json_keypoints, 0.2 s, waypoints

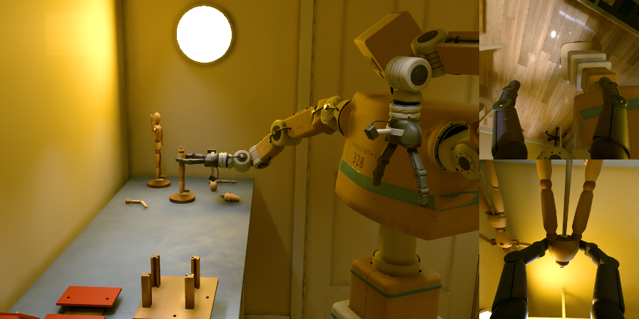R 378 -823 165, 90 -43 4, 43 90 1, 34, tips 0 -19 145, 0 32 145. L 228 266 336, 0 0 -100, 0 -100 0, 126, tips 0 75 146, 0 -74 147. Base. Camera 937 1133 660, -37 -90 -24, -93 38 1
{"right": {"points": [269.5, -770.7, 161.0, 365.8, -847.2, 165.2, 389.4, -798.2, 165.7], "thumb": [0.0, -19.1, 145.1], "index": [0.0, 31.9, 144.9]}, "left": {"points": [228.2, 265.8, 455.7, 228.0, 192.8, 335.7, 227.9, 338.9, 335.7], "thumb": [0.0, 74.6, 146.0], "index": [0.0, -74.0, 146.6]}, "base": [0.0, 0.0, 0.000]}

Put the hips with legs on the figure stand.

{"right": {"points": [268.8, -767.3, 152.8, 367.6, -838.2, 155.1, 385.3, -802.0, 155.8], "thumb": [0.0, 11.9, 128.1], "index": [0.0, -14.1, 124.9]}, "left": {"points": [228.5, 264.7, 455.9, 228.3, 191.8, 335.8, 228.2, 337.9, 336.0]}, "base": [-0.3, 0.2, 0.000]}
